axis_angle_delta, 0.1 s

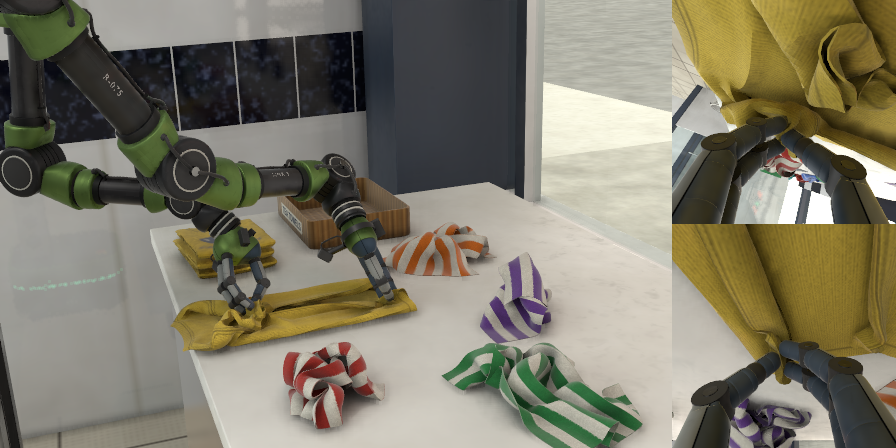R 636 -91 36, 36 -15 -92, 21 97 -8, 0, tips 0 -11 146, 12 4 147, -12 6 147. L 377 -84 53, -1 -71 -70, 95 23 -24, 0, tips 0 5 146, 12 -6 146, -12 -5 147. Base. Camera 137 -1485 644, 27 91 -30, 95 -30 -5

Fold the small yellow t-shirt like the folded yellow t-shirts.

right position: 0.0 0.5 -0.3; rotation: 0.26 -0.50 -0.83 1.6; thumb: 0.0 2.6 -1.4; index: 0.0 -1.9 -1.0; middle: 0.0 -1.9 -1.0
left position: 0.0 0.9 -0.8; rotation: 0.89 0.27 0.35 1.7; gripper: 0.0; thumb: 0.0 -2.6 -1.6; index: 0.0 1.8 -0.9; middle: 0.0 2.1 -1.1
